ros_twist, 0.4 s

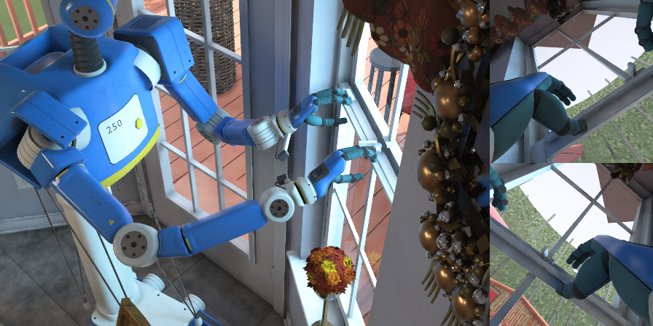R 743 121 1376, 60 72 -35, 24 25 94, 45, tips 15 17 124, 22 76 125, 4 77 125. L 621 281 1378, 87 48 -9, -8 -4 -100, 45, tips 15 -17 124, 21 -77 125, 4 -77 125. Base. Camera 1048 -857 2339, -39 61 -69, 86 52 -3

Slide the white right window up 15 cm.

right_twist: {linear: {x: 0.057, y: 0.025, z: 0.006}, angular: {x: 0.40, y: -0.36, z: 0.11}}
right_gripper: {position: 0.045}
right_thumb: {thumb_x: 0.000, thumb_y: 0.000, thumb_z: 0.000}
right_index: {index_x: 0.000, index_y: 0.000, index_z: 0.000}
right_middle: {middle_x: 0.000, middle_y: 0.000, middle_z: 0.000}
left_twist: {linear: {x: 0.025, y: 0.021, z: 0.005}, angular: {x: 0.00, y: 0.00, z: 0.00}}
left_gripper: {position: 0.045}
left_thumb: {thumb_x: 0.000, thumb_y: 0.000, thumb_z: 0.000}
left_index: {index_x: 0.000, index_y: 0.000, index_z: 0.000}
left_middle: {middle_x: 0.000, middle_y: 0.000, middle_z: 0.000}
cmd_vel: {linear: {x: 0.000, y: 0.000}, angular: {z: 0.000}}
